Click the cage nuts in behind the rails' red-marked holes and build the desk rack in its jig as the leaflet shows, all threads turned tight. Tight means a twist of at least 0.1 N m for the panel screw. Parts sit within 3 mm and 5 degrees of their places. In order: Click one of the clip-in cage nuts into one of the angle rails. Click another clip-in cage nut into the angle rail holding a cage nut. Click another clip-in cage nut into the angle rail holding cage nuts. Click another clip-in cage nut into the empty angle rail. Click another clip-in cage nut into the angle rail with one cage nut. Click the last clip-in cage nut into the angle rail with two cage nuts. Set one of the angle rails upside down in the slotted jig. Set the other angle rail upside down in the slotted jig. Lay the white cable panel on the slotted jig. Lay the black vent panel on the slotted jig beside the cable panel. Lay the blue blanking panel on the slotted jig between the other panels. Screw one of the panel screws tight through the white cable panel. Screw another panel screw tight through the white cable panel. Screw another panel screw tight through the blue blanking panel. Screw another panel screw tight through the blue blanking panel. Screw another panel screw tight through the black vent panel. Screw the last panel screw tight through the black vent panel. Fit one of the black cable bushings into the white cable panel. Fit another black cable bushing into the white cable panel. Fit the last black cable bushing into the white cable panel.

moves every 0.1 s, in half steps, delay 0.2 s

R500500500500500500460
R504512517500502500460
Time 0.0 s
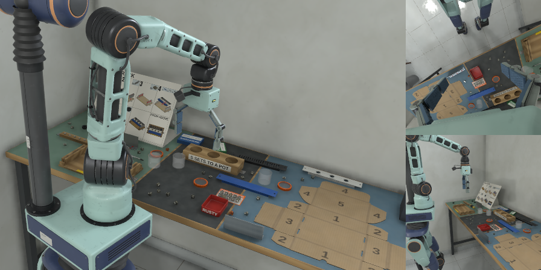C527 R510657547500600500418500558138e459561481

R510530543500504500460
R516550572500506500460
R521562591500508500460
R523568596500508500460
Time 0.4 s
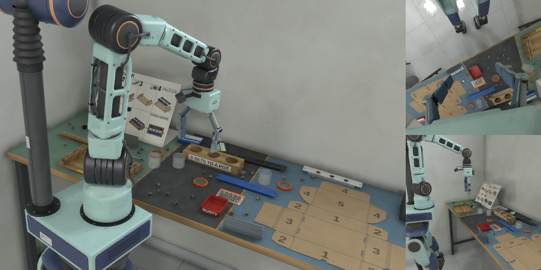C527 R512661553500600500419500559109e459560488

R524570599501508498460
R523566594501508498460
R519560588503508499465
R516548570503506499500
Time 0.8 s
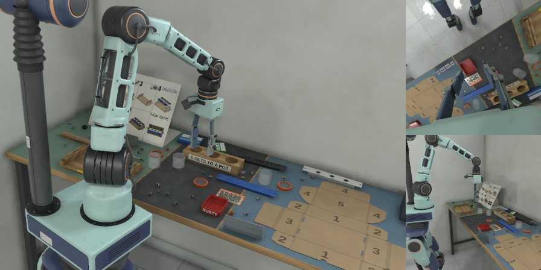C527 R517678577499600499424500565044e460567525

R511534550503504499500
R511534550503504499500
R516544565503506499500
R519556584503506499500
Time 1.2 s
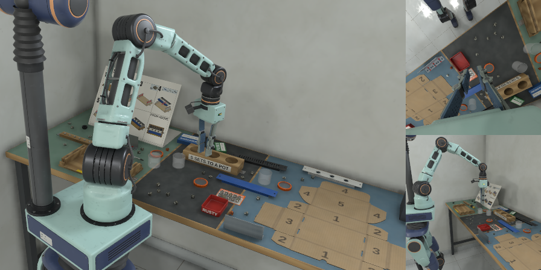C527 R520687590500600499426500568024e463575539

R522564594501508498500
R522570598501508498500e523582581
R523574601503508499500e526592578
R519574588503508499500
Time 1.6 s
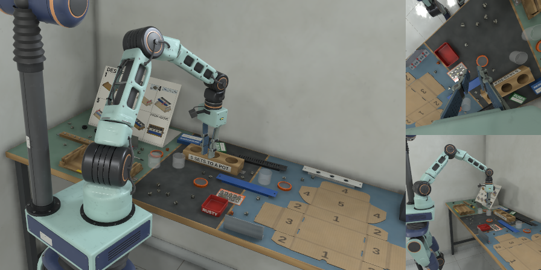C527 R524700609500600499430501572024e468590556

R515576567503506499500
R511576546503504499500
R506574526
R504568512
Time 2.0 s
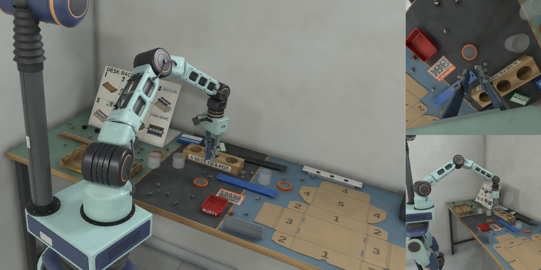C527 R527715623500600499433501574024e472605566

R502564505
R501544503
R500520500
R501502498
